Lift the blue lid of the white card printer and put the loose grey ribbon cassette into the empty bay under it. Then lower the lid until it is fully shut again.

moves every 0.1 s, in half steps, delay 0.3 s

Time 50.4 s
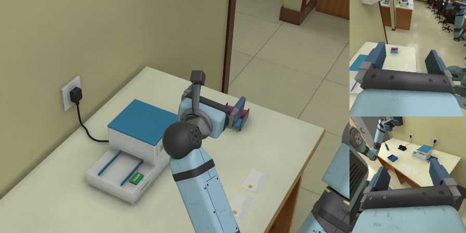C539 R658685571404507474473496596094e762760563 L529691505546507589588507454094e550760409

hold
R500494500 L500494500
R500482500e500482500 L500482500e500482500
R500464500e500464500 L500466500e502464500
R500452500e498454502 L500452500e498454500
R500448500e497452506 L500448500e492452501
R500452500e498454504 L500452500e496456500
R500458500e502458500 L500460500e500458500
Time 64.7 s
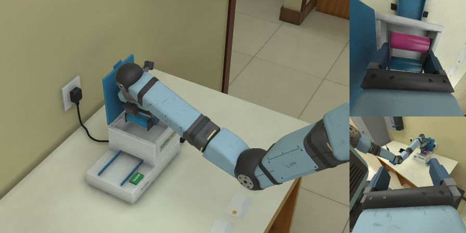C539 R658668571404507474473496596094e762742563 L483762574518593531587500450078e554746504

L500548500
L500536500
L500524500
L500516500
L502510500
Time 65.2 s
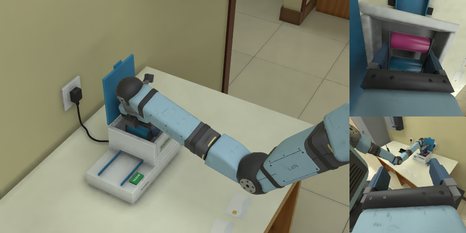C539 R658668571404507474473496596094e762742563 L483774574518593531587500450078e555748502

hold
hold
hold
L500502500500500500514
L500502500500500500510
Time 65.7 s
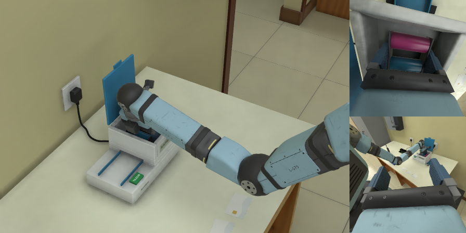C539 R658668571404507474473496596094e762742563 L483778574518593531587500450078e556749502

hold
hold
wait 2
L500472500
L500444500
L498428500
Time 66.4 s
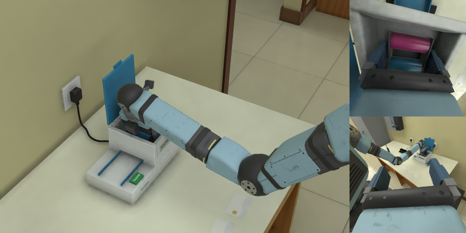C539 R658668571404507474473496596094e762742563 L483779574518593531587500450088e556749502

L500424500
L498410498e481482512
L498400498e477478515
L498396498
L500394500e460470506
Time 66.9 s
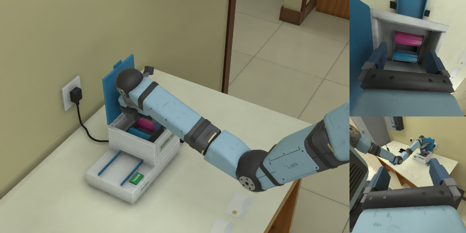C539 R658668571404507473473496596094e762742563 L483764574517593531587501450088e555747504

L498392500e417466455
L494394499e391454427
L482408504e399438445
L468422516500500500500e414426469
L449460532500498504500e425424478
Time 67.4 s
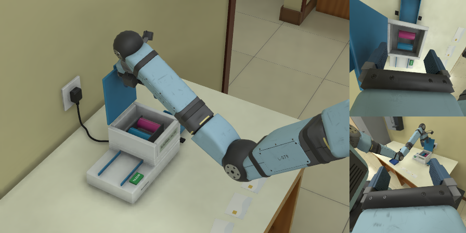C539 R658668571404507473473496596094e762742563 L483735574517593531587501450088e543739503

L438502537501498508500e447438490
L456536521501498508500e479476492
L485548506501498506500
L498534500
L500510500502498502500
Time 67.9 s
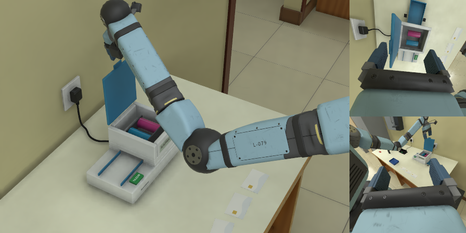C539 R658668571404507474473496596094e762742563 L473720580514594530587503451088e521721494

hold
hold
L519510490500500502500
L538520480498500504500
L553526472499498506500
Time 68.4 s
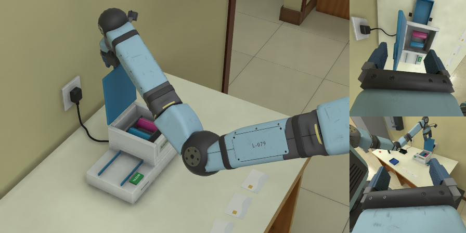C539 R658668571404507474473496596094e762742563 L471727580511594531588506452088e521723492

L561530467499498510500
L568538462499498512500
L570542462500496514500
L567550465500496514500
L561560467499496512500
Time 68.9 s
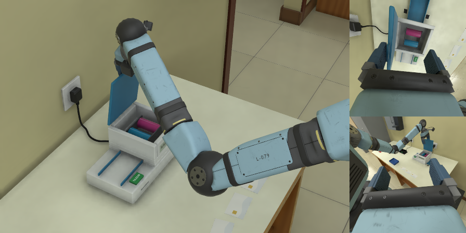C539 R658668571404507473473496596094e762742563 L481732574505595531588511453088e525732483

L553570470497498512500e534538440
L546576475499498510500e532532444
L536580480
L529580485
L517566492
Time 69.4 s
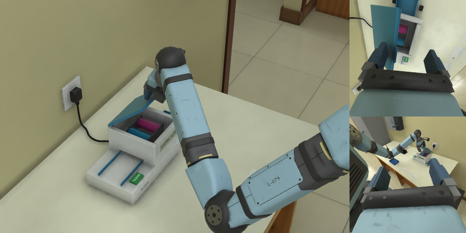C539 R658668571404507473473496596094e762742563 L499747565491595530587523456088e535745466

L508548497
L502528498
L500516498
L500508500
L500508500
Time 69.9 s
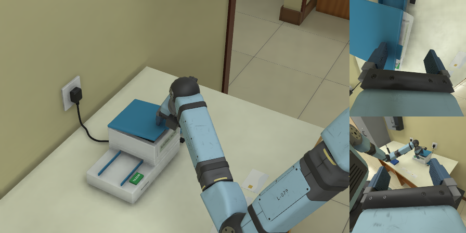C539 R658668571404507473473496596094e762742563 L505766561489595530587524456088e543752457

L500508500
L500508500
L500506500
L500506500498500500500
hold
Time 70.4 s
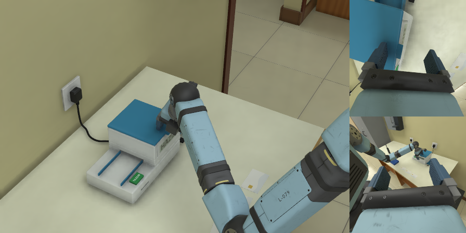C539 R658668571404507474473496596094e762742563 L505769561489595530587524456087e544753457

hold
L502478502e490494501
L508450503e483490508
L523428510e486490518
L540422516e491494529
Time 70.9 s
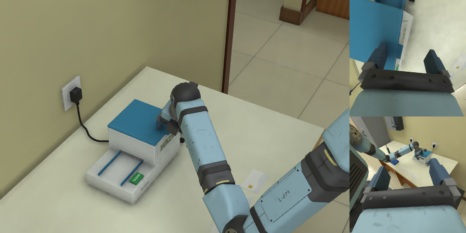C539 R658668571404507474473496596094e762742563 L506769561488595530586525456088e543752457

L553424520500500500500e496496537
L557432524e498496540
L549442521
L538456516
L521476508
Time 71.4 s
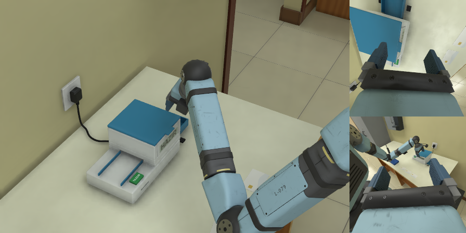C539 R658668571404507473473496596094e762742563 L514751564488595530586525456088e541751462

hold
hold
hold
hold
hold
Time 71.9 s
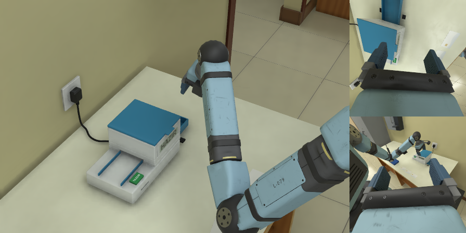C539 R658668571404507474473496596094e762742563 L522741567488595530587525456088e541750469

L500500500
hold
hold
hold
hold
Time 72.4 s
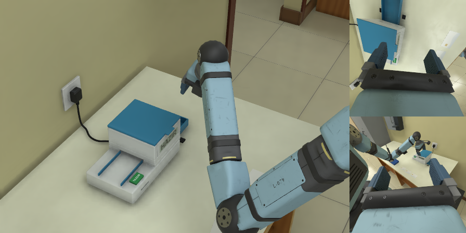C539 R658668571404507474473496596094e762742563 L522741567488595530587525456088e541750469

hold
hold
hold
hold
hold
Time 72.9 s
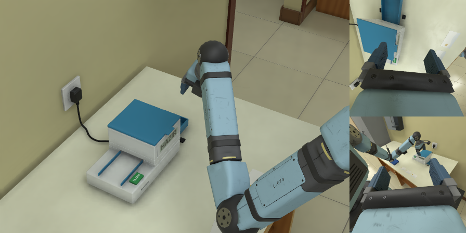C539 R658668571404507474473496596094e762742563 L522741567488595530587525456088e541750469

done
